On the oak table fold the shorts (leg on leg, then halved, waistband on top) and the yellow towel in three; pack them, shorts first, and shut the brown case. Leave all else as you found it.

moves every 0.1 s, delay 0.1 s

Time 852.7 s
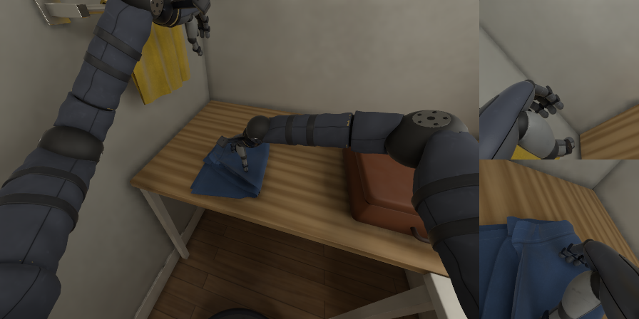C544 R501621373500600501461499592096t515490623i522603625m504603625r487604621l472603603e576550308 L474532401514583555479556420047t515484624i521422625m504422625r487422622l473420609e420562316 E506543

R500501500
R500501500
R500502500
hold
hold
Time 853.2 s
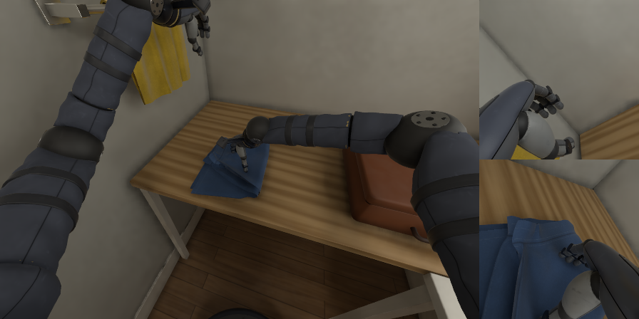C544 R501622373500600501461499592096t515490623i522603625m504603625r487604621l472603603e576550308 L474532401514583555479556420047t515484624i521422625m504422625r487422622l473420609e420562316 E506543

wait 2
R500501500
R500502500
hold
R500501499
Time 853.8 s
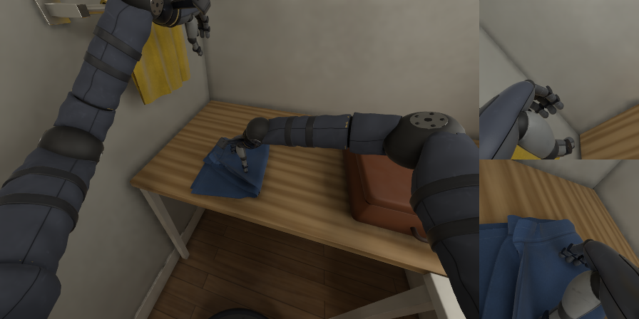C544 R501622373500600501461499592096t515490623i522603625m504603625r487604621l472603603e576550308 L474532401514583555479556420047t515484624i521422625m504422625r487422622l473420609e420562316 E506543

R500501499
R501502500
hold
hold
